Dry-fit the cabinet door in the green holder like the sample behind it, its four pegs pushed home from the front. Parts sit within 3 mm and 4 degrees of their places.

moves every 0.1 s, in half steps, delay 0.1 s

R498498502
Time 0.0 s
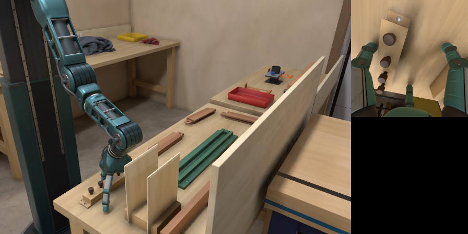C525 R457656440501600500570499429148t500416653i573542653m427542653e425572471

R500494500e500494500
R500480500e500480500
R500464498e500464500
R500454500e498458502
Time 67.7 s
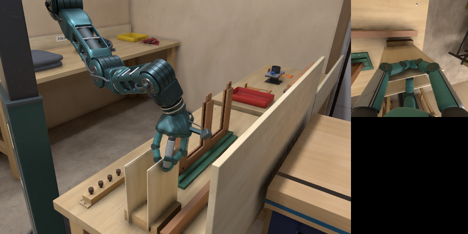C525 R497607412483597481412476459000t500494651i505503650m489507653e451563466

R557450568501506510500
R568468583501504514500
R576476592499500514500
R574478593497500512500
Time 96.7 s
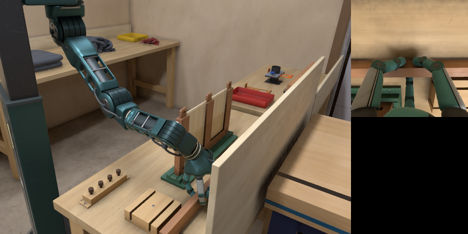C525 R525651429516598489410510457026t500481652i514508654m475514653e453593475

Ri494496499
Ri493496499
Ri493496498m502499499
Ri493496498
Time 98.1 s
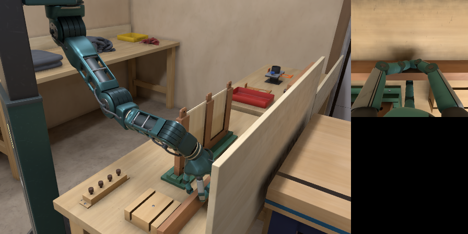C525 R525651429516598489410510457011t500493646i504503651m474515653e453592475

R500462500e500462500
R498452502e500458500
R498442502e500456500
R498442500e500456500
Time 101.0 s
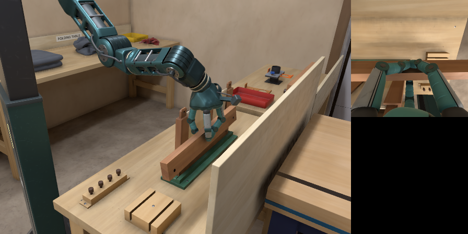C525 R527599442512599494410508457011t500494646i504503651m474515653e454552481

R519444604505502512500
R517446605503502512500
R517448605501502512500
R517448605501500512500
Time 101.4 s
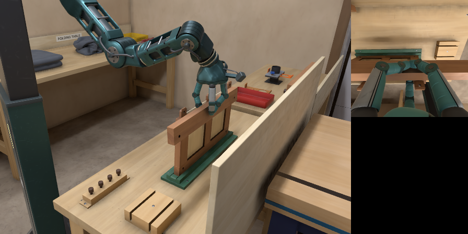C525 R531588464504600496409502459011t500494646i504503651m474515653e459554491

R517448605503500510500
R517450605504500506500
R517452603504500504500
R513460599504498500500
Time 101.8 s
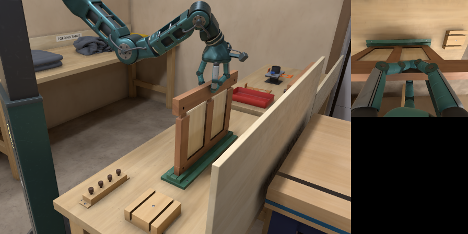C525 R534578486499600498409498459011t500494646i504503651m474515653e465553501

R510474587504498496500
R506502555
R503524520
R500522498
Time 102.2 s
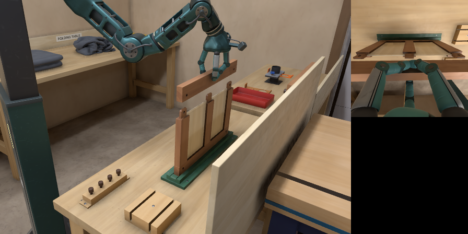C525 R536578499500600499409500458011t500494646i504503651m474515653e465555507

R498510496
hold
hold
hold
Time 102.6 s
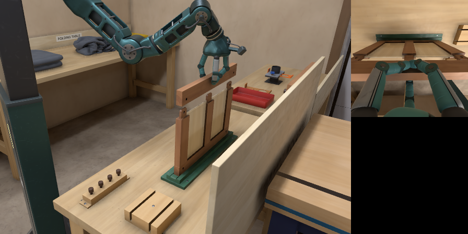C525 R536579498500600500409500458011t500494646i504503651m474515653e465555506

hold
R500496500
hold
hold
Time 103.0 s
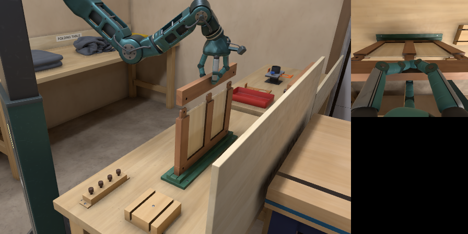C525 R536579498500600499409500458011t500494646i504503651m474515653e465555506

hold
R498500502
R498504502500498502500
R498510502
R498510500
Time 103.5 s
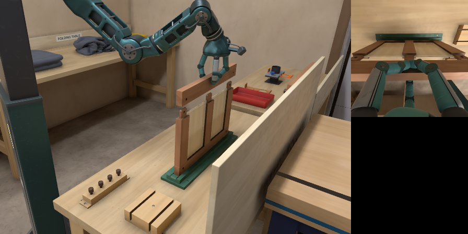C525 R536580498500600499410499457011t500494646i504503651m474515653e465555507

R498510500498500502500
R500510500
R500510502
R498510500
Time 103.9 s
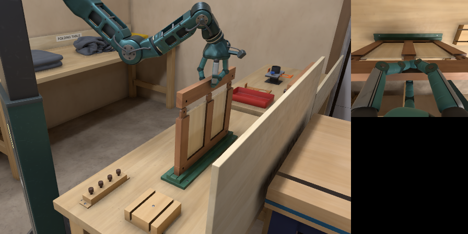C525 R536583498499600498410498457011t500494646i504503651m474515653e464556507

R498510500
R500510500
R500510500
R498510500
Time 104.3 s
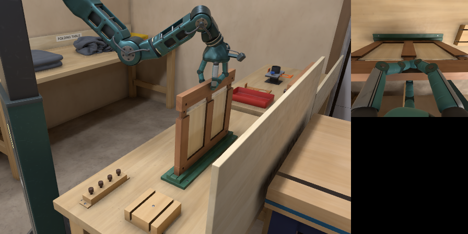C525 R536585498499600498410498457011t500494646i504503651m474515653e464557507

R498510502
R500510502
R500510500
R500510500
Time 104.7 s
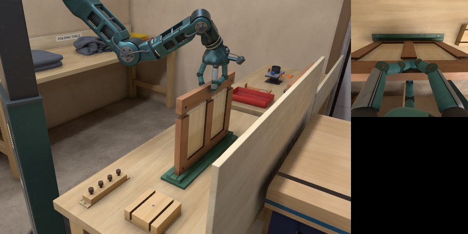C525 R535588498499600498410498457011t500494646i504503651m474515653e463558508

R500510500
R500510500
R498510500
R498510500
